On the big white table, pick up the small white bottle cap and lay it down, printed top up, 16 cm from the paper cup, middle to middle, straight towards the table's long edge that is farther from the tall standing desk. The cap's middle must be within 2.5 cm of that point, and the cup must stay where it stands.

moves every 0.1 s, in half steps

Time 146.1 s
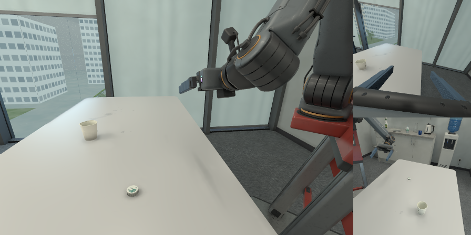C519 R516524393475532591596497527128e595432378

R500500500500500500460
R491506492497494497460
R479514477493484492460
R465524460489474484500
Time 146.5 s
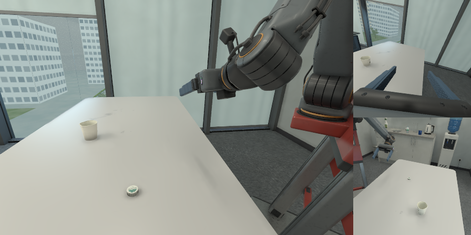C519 R513526390470536588594494534099e596432378

R455534447485466477460
R446540437482458474474
R442544432479454473500
R442546430479452473500
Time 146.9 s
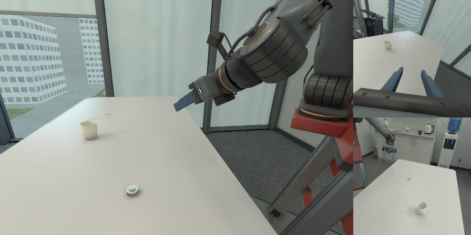C519 R502535377454553571577484561062e597431378

R442550430479452473500
R444552429479452471500
R444554431477452471500
R447556434477452471500
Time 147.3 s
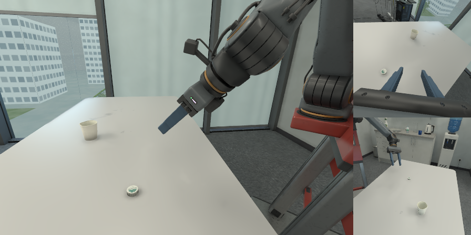C519 R490546362447572545548481586062e596431380

R450558438479454473500
R453560439479454473500
R456562444479454473500
R462560455480458475500
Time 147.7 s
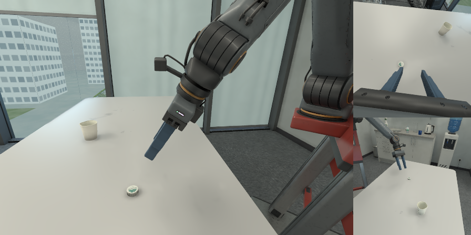C519 R480558350453587518514488598062e588434381

R466558464481464478500
R473552472484468482500
R480542481487474485500
R486532489490480488500
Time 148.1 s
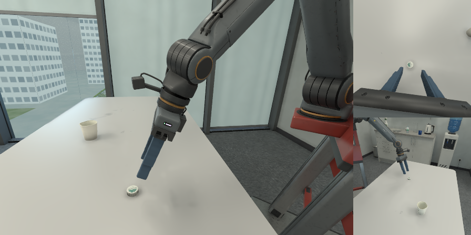C519 R475569344463593500492497600062e579439382

R493524496493486492500
R497514497
R499508498498496499500
hold
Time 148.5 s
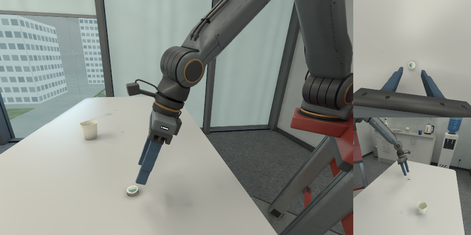C519 R474571344466594495487500599062e575441382

hold
hold
R491512498
R482526495
R473542493
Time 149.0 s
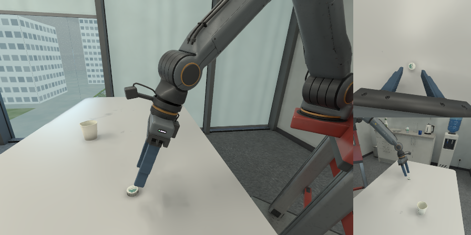C519 R473574343466594495487500599062e573443381

R473546493500500500500
R477544494
R484532496
R491522498
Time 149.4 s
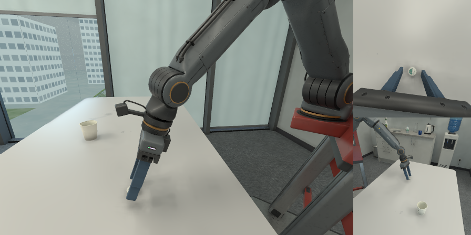C519 R468583342466594496487500599062e567449379

R496512499
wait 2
R500500500
hold
R500500500500500500465
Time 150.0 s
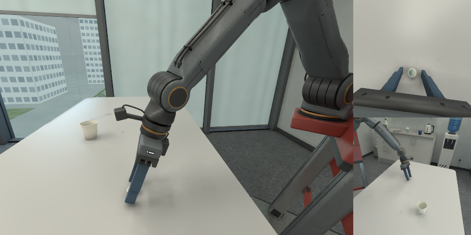C519 R467585342466594495487500599062e565451379

hold
hold
hold
hold
hold
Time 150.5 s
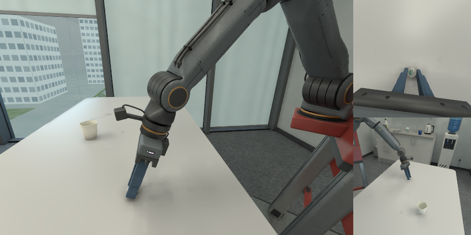C519 R467585342466594495487500599030e566450379

R500498500
R500488500
R499474502500500500497
R498458507
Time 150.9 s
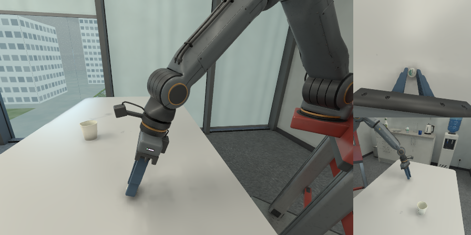C519 R467582342466594495487500599030e567449379

R497450511
R496452516
R495466518
R495482512
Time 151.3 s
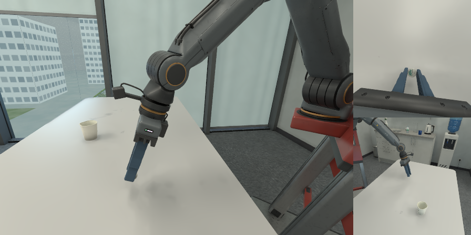C519 R466573345466594495487500599030e570445382

hold
hold
hold
hold
R494496523500504500500
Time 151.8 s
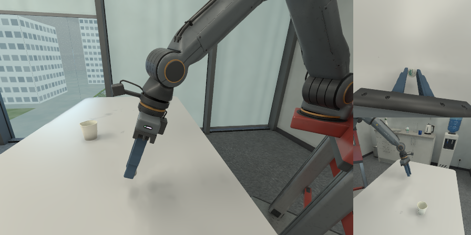C519 R466572345466594495487500599030e570445382

R485490548500508500500
R478486575500512500500
R473484591500514500500
R468484603500516500500
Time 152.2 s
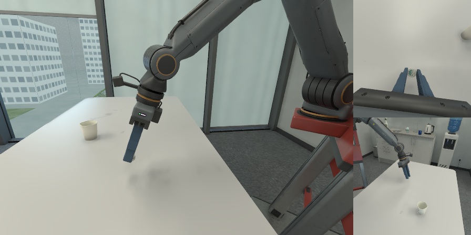C519 R461569362466594498496500600030e569444388

R465486608501516502500
R466488612501516502500
R466490612502516499500
R466494612502518499500
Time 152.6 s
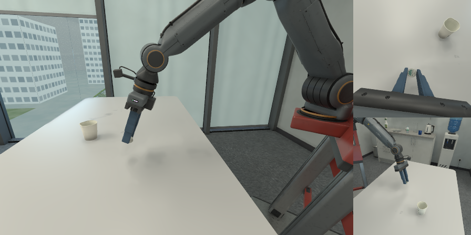C519 R454567385466594502508500600030e567444397

R466500612502518501500
R466504612501518502500
R466510610501516502500
R468520610501516502500
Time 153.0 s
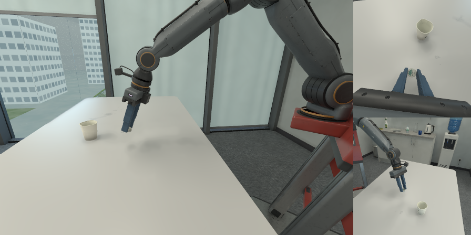C519 R446568409466594506520500598030e562448406

R470530605502516499500
R474540589502516499500
R480546566501514502500
R488548543501510502500
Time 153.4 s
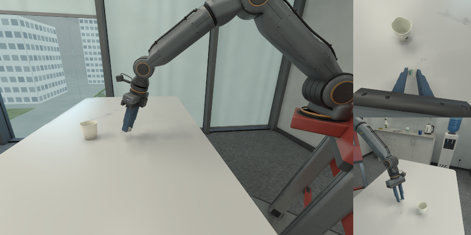C519 R441577426467594510530500595030e556455413

R493542527501508502500
R495532512
R498526507500504500500
R499516502
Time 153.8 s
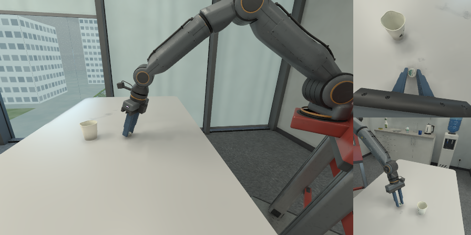C519 R440584429467594511534500594030e552459415

R501510502502502499500
hold
R500502500
hold
hold
R500502500500500500532
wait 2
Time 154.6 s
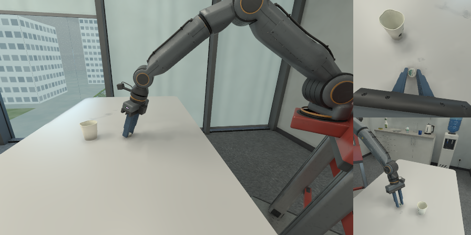C519 R440584429467594512534500594030e552460415

hold
hold
hold
hold
hold
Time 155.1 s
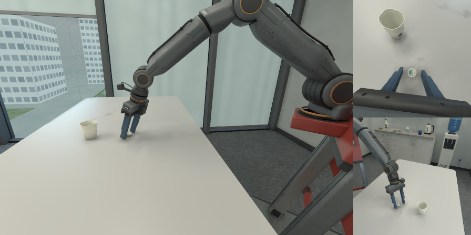C519 R440585429467594512534500594062e551460415

R502490499
R504472499
R512444499
R526416496
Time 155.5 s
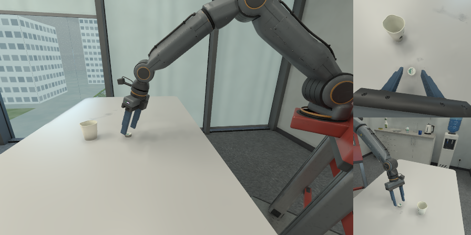C519 R442577428467594512534500594062e554456414

R534402496
R537410497
R530432497
R522452498
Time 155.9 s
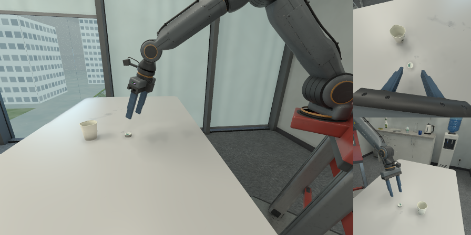C519 R449560428467593512534500594062e565445413

R514474498
R506488500
hold
hold
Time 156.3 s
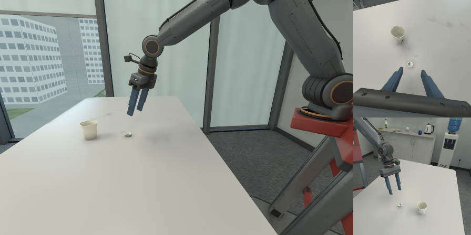C519 R450557428467594512534500594062e568443413

hold
hold
hold
hold
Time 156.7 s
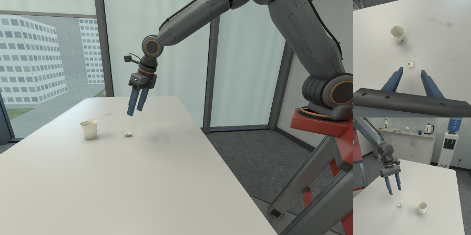C519 R450557428467594512534500594062e568443413

hold
hold
hold
hold
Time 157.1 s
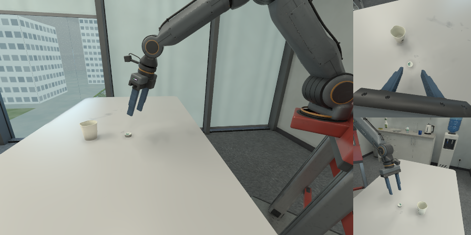C519 R450557428467594512534500594062e568443413

done
